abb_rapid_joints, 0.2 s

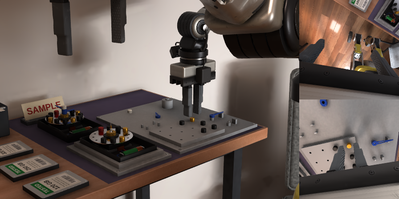R joints 90 49 -105 116 -97 76 83, 384 -182 896, 0 0 -100, -25 -97 0, 22. L joints -8 122 33 125 -51 89 -134, 298 271 1142, 0 0 -100, 0 -100 0, 110. Torso joints 429. Base. Camera -190 824 1266, 55 -79 -28, -82 -57 -1
T_ROB_R: MoveAbsJ [89.6,48.6,-105.2,115.7,-97.1,76.4,82.5], vmax, fine, tool0;
T_ROB_R: g_MoveTo 21.9;
T_ROB_L: MoveAbsJ [-7.6,121.8,32.7,125.4,-51.3,88.7,-133.6], vmax, fine, tool0;
T_ROB_L: g_MoveTo 110.0;
Set_torso [428.7];
Set_base [0.0,0.0,0.0];

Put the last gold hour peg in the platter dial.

T_ROB_R: MoveAbsJ [88.8,48.4,-105.6,115.3,-97.9,75.7,82.6], vmax, fine, tool0;
Set_base [-0.1,0.1,0.0];
